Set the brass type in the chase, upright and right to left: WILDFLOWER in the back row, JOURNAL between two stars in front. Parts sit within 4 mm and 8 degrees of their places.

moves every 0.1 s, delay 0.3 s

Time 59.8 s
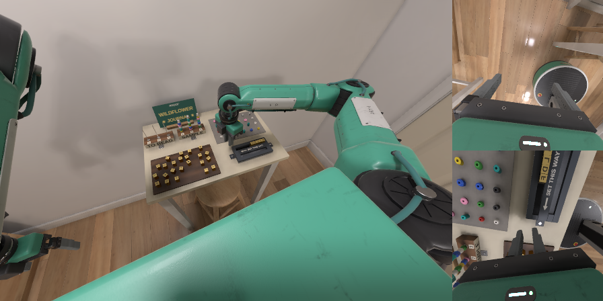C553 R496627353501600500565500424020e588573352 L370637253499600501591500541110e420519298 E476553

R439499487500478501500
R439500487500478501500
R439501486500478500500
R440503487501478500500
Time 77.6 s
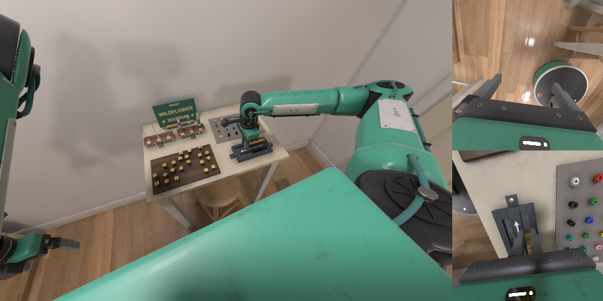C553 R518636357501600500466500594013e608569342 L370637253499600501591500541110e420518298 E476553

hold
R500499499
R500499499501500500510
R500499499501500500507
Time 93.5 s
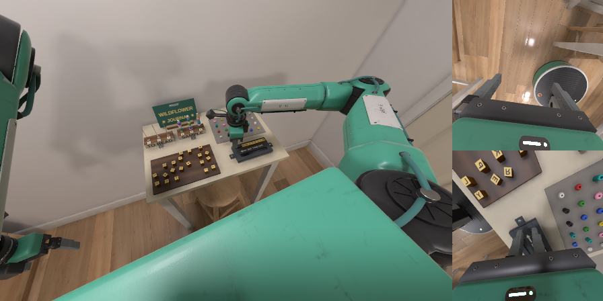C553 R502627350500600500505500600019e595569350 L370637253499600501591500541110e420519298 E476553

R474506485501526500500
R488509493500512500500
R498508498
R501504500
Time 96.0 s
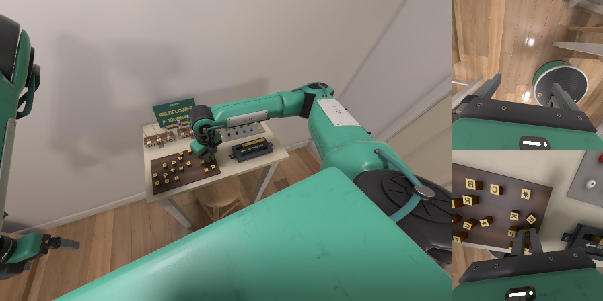C553 R479635338500600500574500568013e569578357 L370637253499600501591500541110e420519298 E476553

R510485504500517500500
R519491508501531500500
R526494511501544500500
R529496513500551500500e531498492
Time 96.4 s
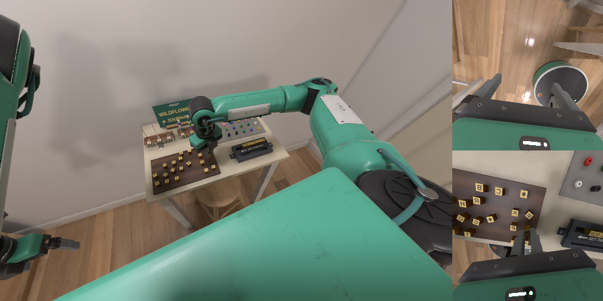C553 R480628338500600500577500563013e570575357 L370637253499600501591500541110e420519298 E476553

R530498514500553500500e532499490
R530498514501553500500e532499489
R530499513501553500500e531500488
R531500514501554500500e530499487
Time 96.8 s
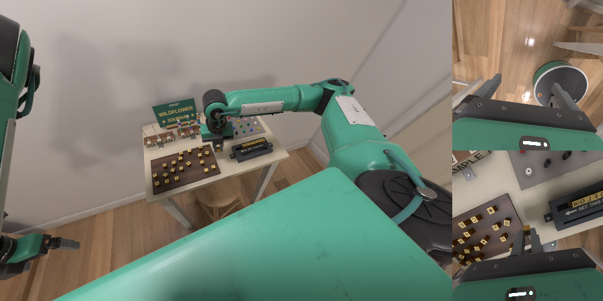C553 R492626345500600500600500495013e584574354 L370637253499600501591500541110e420519298 E476553

R530501514500553500500e530500486
R527502512500548500500e525500487
R522502510500539500500e520501489
R514503506501526499500e511500494
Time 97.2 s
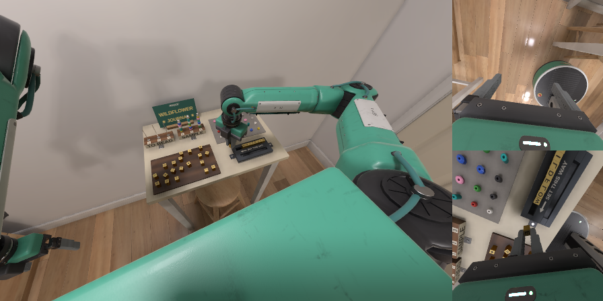C553 R503627350500600501575500434013e594574350 L370638253499600501591500541110e420519298 E476553

R506506502500512499500
R501506500
R500503499500500500500
hold
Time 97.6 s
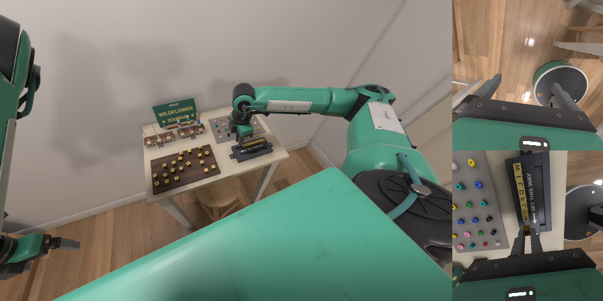C553 R511628354501600500535500406013e603574345 L370637253499600501591500541110e420519298 E476553

hold
R499504498
R498510498
R499512498
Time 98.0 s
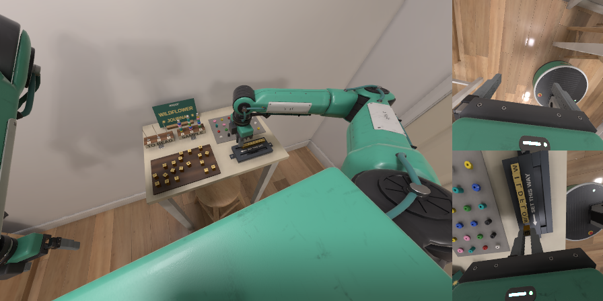C553 R511630354501600500534500406013e603574345 L370637253499600501591500541110e420519298 E476553

R500511499
R501509499
R501507500
R502504500
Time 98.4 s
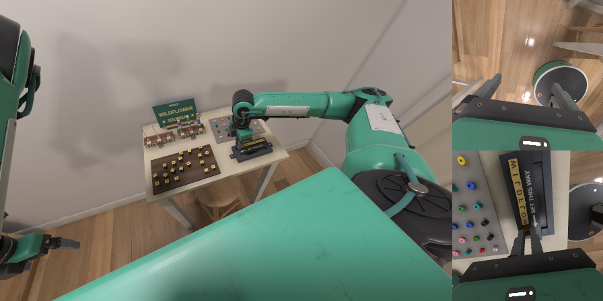C553 R511635354501600500534500406013e603576345 L370637253499600501591500541110e420519298 E476553

R503502500
hold
hold
hold
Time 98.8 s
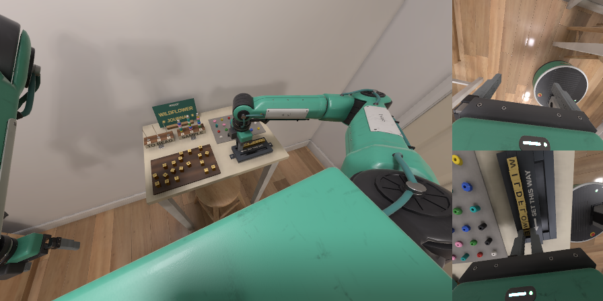C553 R511637354501600500534500406013e603577344 L370637253499600501591500541110e420519298 E476553

R500499499500500500510
R500499499500500500507
hold
hold
R499493499
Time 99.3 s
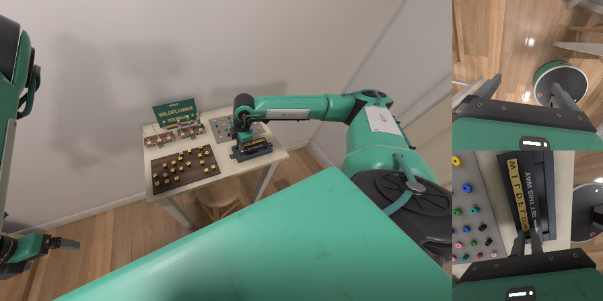C553 R512637354501600500534500406021e604577344 L370637253499600501591500541110e420519298 E476553

R499483499
R493477498501494500500
R482477495500485500500
R466483492500473500500
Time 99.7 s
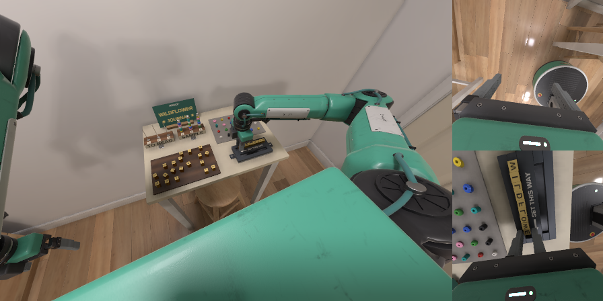C553 R512634354500600500534500406020e604576344 L370637253499600501591500541110e420519298 E476553

R453490490500463500500
R445496489500456500500e446502523
R444499488500455500500e442501520
R450501489500459500500e447501515
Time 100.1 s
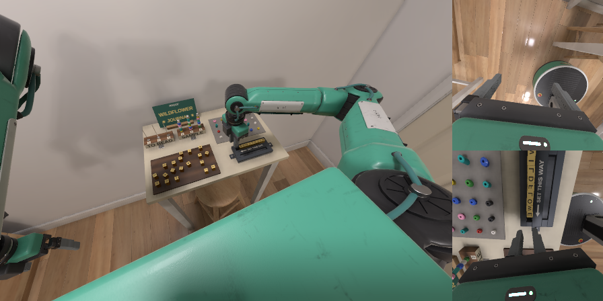C553 R502628352500600500559500419020e597575348 L370637253499600501591500541110e420519298 E476553

R459503490500466500500e457503510
R474506494500478500500e472504505
R489509497e487505501
R499508499e499503500
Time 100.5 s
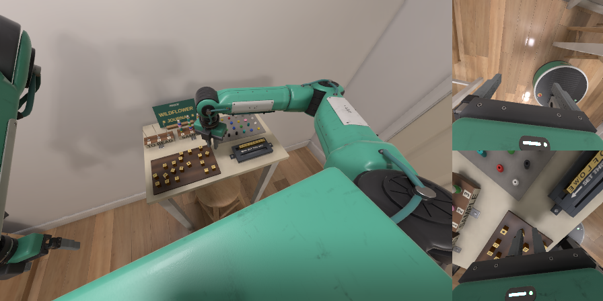C553 R480628348501600500595499468020e575576356 L371638253499600501591500541110e420519298 E476553

R501504499500500501500
hold
hold
hold
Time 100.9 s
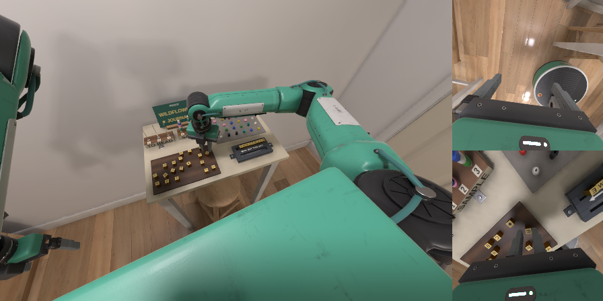C553 R476631347500600500598500481020e568577357 L370637253499600501591500541110e420518298 E476553

R501503499
R502508499
R502511499
R501511499
R500509499
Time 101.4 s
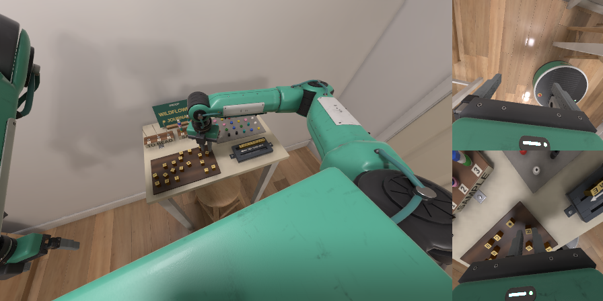C553 R476631347500600500598500481020e568577357 L370637253499600501591500541110e420518298 E476553

R500506499
hold
hold
hold
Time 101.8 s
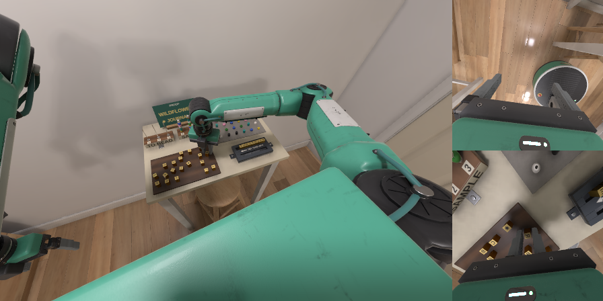C553 R476636347500600500598500481020e568579357 L370637253499600501591500541110e420518298 E476553

R500499499500500500480
hold
hold
hold
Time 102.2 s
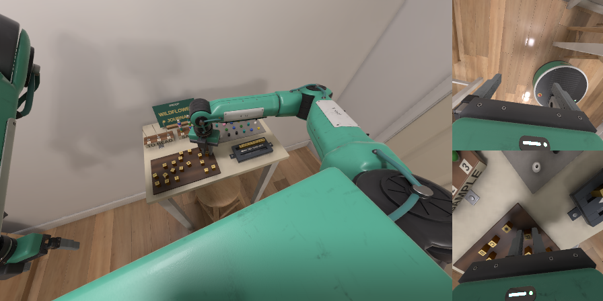C553 R476637347500600500598500481020e568580357 L370637253499600501591500541110e420518298 E476553

R500496499
R500491499
R500483499
R500477499
R503478500500494500500
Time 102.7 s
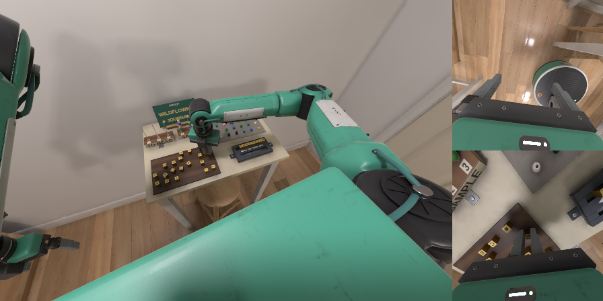C553 R476637347500600500598500481013e568580357 L370637253499600501591500541110e420518298 E476553

R509486501500484500500
R515492502500472500500
R521495503500461500500
R525496504500455499500
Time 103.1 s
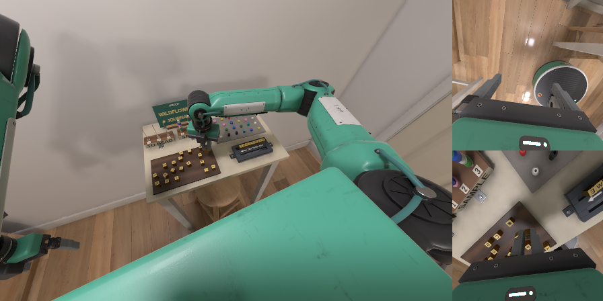C553 R476629347500600500599500484013e569576357 L370637253499600501591500541110e420518298 E476553

R526497504500453499500
R526498504499452499500e525491494
R526499504499451500500e525490493
R525499503500452500500
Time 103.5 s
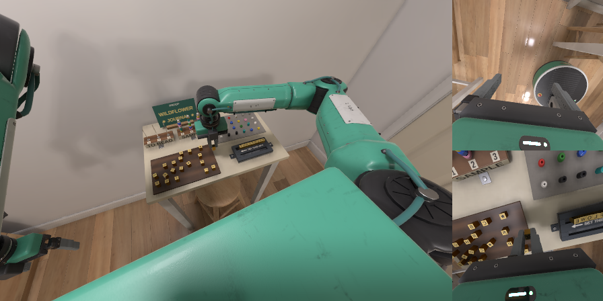C553 R484627348500600500594500534013e577573356 L370637253499600501591500541110e420518298 E476553

R525499503500452500500
R526499504500452500500
R526501504499452499500
R523502503499457499500
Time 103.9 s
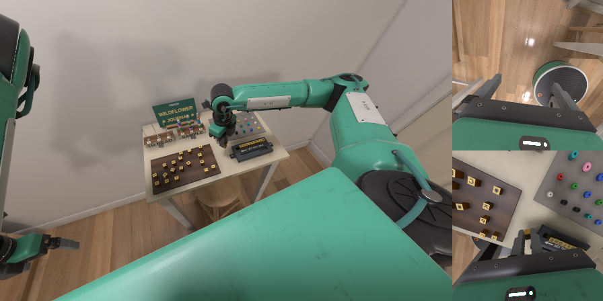C553 R495626350500600500551500586013e588569353 L370637253500600501591500541110e420518298 E476553

R518502502500465500500
R511503501500477500500
R505506500500490500500
R501506500500497500500
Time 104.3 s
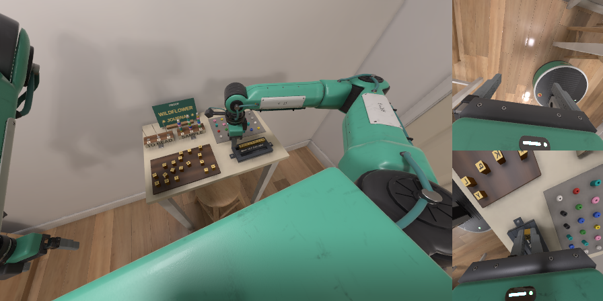C553 R505627352501600500486500599013e598568349 L370637253499600501591500541110e420518298 E476553

hold
hold
hold
R499500498
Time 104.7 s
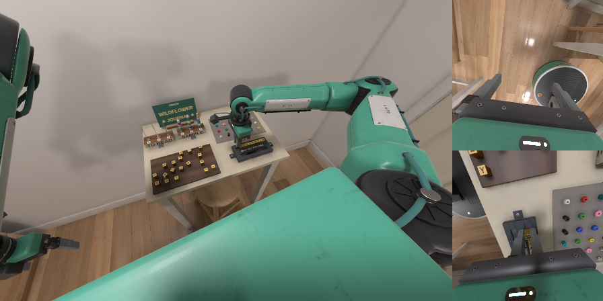C553 R508629353500600500466500594013e601569347 L370637253499600501591500541110e420518298 E476553

R498502497
R499506498e498500501
R499509498
R499510499
R500510499
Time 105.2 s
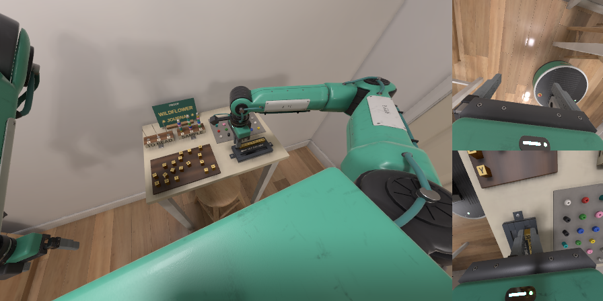C553 R508630353500600500466500594013e601569347 L370637253499600501591500541110e420518298 E476553

R500508500
R500507499
R501505499
hold
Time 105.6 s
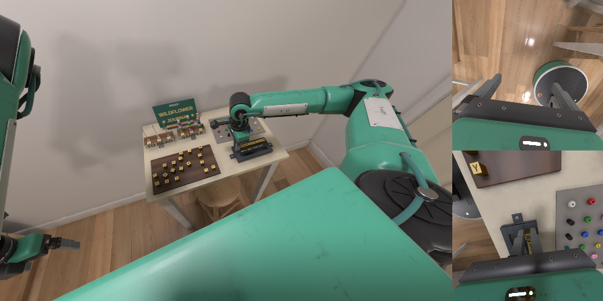C553 R508635353500600500466500594013e600571347 L370637253499600501591500541110e420519298 E476553

hold
hold
R500499499500500500510
R500499499500500500507
hold
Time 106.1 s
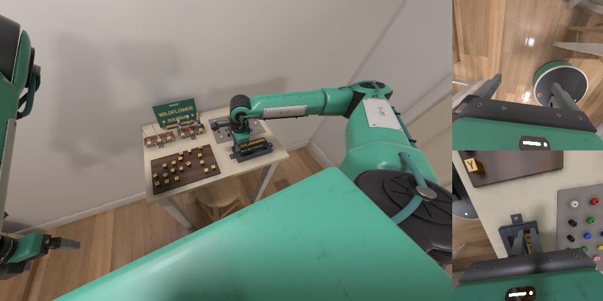C553 R508637353500600500466500594013e601572347 L370637253499600501591500541110e420519298 E476553

hold
R500494499
R500483499
R492476499
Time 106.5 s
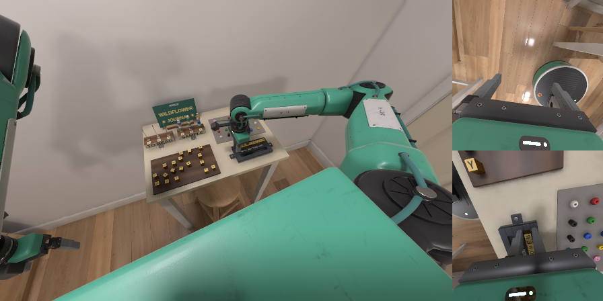C553 R508637353500600500466500594020e601572347 L370637253499600501591500541110e420519298 E476553

R478476499
R460482500
R446491500e445500523
R437496500e436502522
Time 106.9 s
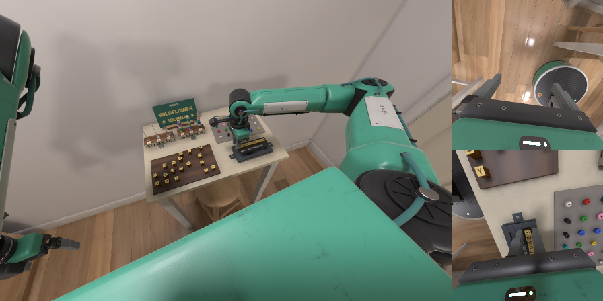C553 R506630353500600500466500594020e600570347 L370637253499600501591500541110e420519298 E476553

R434499500e432501519
R442502499e440505512
R453503499501500500500e451505507
R470505499
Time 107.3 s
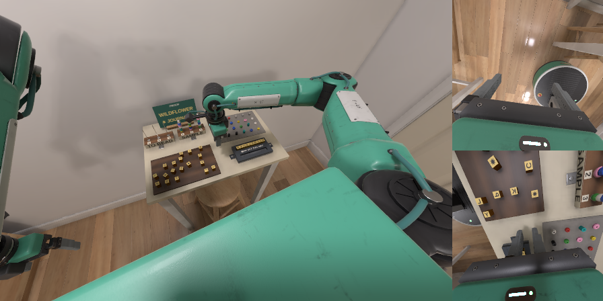C553 R484627353500600500466500594020e580570356 L370638253499600500591500541110e420519298 E476553

R487509499
R498508500
R501504499
hold
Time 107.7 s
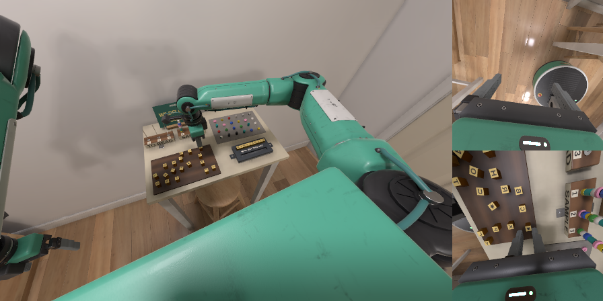C553 R467629353501600500466500594020e560571359 L371638253499600501591500541110e420519298 E476553

R500499499
hold
hold
hold
R501499499
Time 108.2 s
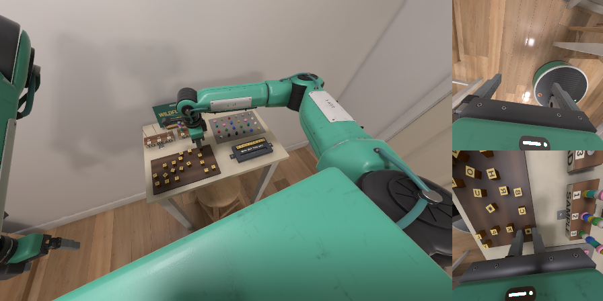C553 R466631353500600500466500594020e559572359 L370638253499600501591500541110e420519298 E476553

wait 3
R500504500
R500509500500499500500
R500512500
R500511500
R501509499
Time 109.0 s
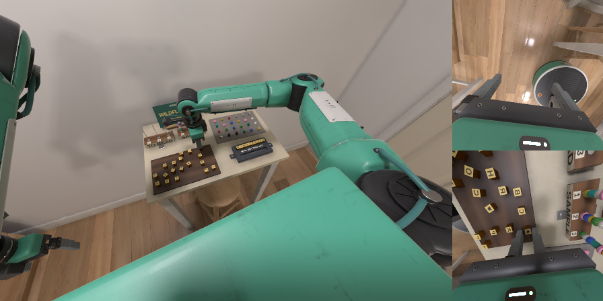C553 R466632353500600500466500594020e559572359 L370638253499600501591500541110e420519298 E476553

R501506498
hold
hold
hold
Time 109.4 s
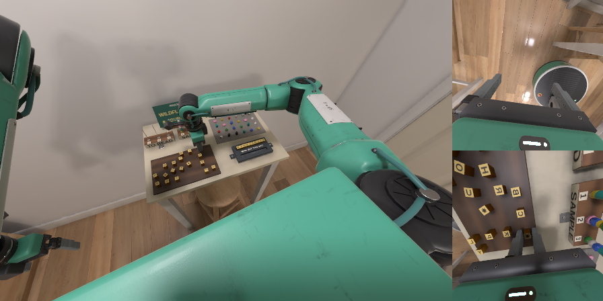C553 R467637353500600500465500594020e559575359 L370638253499600501591500541110e420519298 E476553

R500499500500500500480
hold
R500499499
hold
